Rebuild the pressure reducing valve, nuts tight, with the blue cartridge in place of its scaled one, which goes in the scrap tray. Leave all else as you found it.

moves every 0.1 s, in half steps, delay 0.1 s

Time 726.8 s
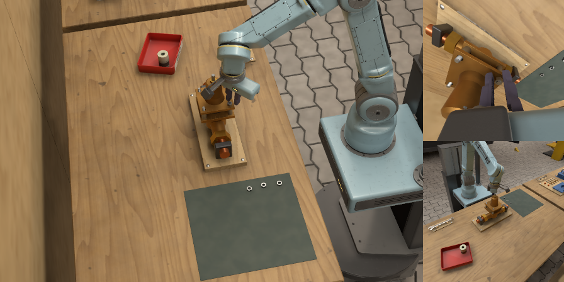C550 R495833562493600505582509443015e573749573

R480502480
R476502470
R476500472e478508502
R488500482
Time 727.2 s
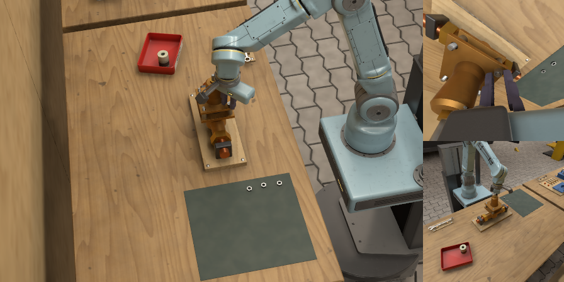C550 R491833557493600505582509443015e568750572

R504502492
R518500504
R522500518
R524500530
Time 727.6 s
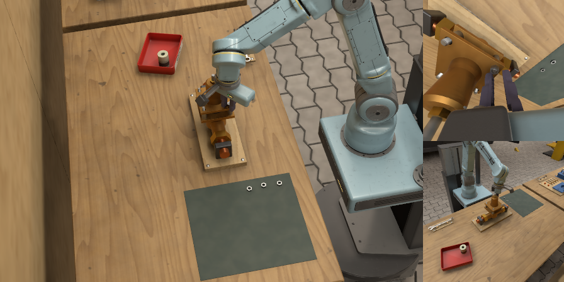C550 R493833557492600505582510444015e570750572

R528498532
R514498520
R496500508
R484502494
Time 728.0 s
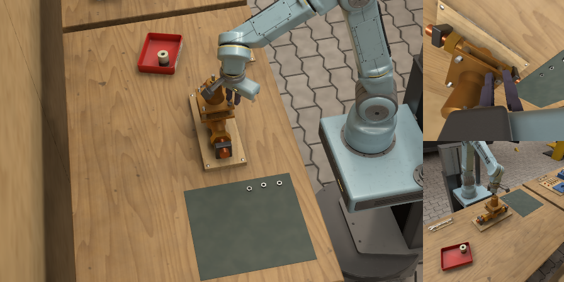C550 R495833562493600505582509443015e572749573

R480500480
R476500472
R476500472
R490500484
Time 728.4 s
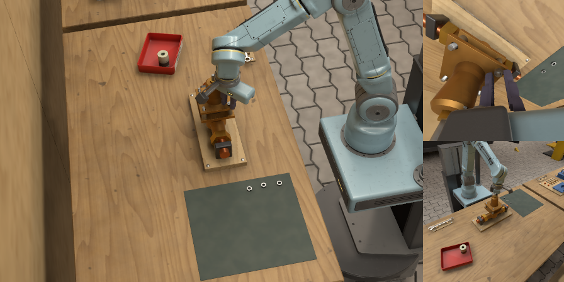C550 R492833557493600505582509443015e568751572

R502500496
hold
hold
hold
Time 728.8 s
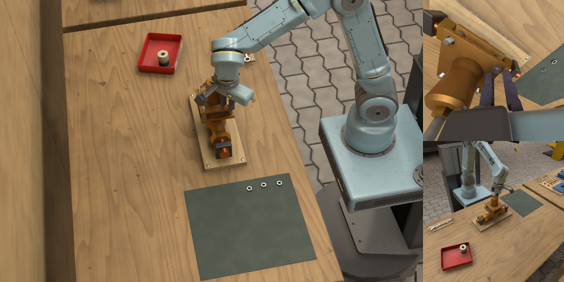C550 R492833557493600505582509443015e568750572

hold
R502500498
R504500498
R512500506
R516500516
R524500524
